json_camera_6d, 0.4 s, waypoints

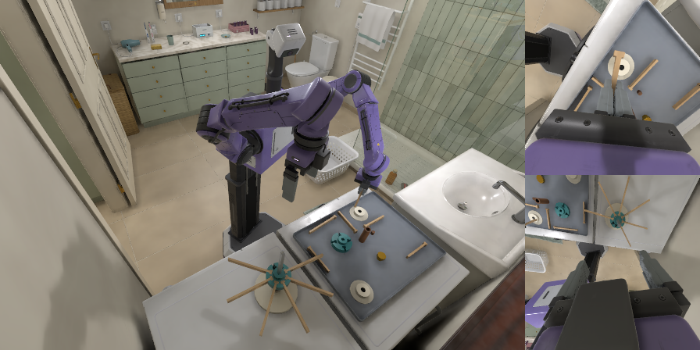R 92 19 614, -4 71 70, -62 54 -58, 94. L 449 72 1152, 5 59 80, 85 39 -34, 7. Base. Camera 1022, 4 -71 -70
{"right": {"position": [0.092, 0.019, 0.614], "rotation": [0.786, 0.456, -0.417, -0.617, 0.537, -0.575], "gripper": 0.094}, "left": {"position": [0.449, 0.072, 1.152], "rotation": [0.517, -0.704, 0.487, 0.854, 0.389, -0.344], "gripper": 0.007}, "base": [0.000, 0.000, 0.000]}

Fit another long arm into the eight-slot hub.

{"right": {"position": [0.092, 0.019, 0.614], "rotation": [0.787, 0.455, -0.417, -0.616, 0.538, -0.575], "gripper": 0.094}, "left": {"position": [0.444, 0.075, 1.145], "rotation": [0.635, -0.646, 0.423, 0.768, 0.473, -0.431], "gripper": 0.000}, "base": [0.000, 0.000, 0.000]}
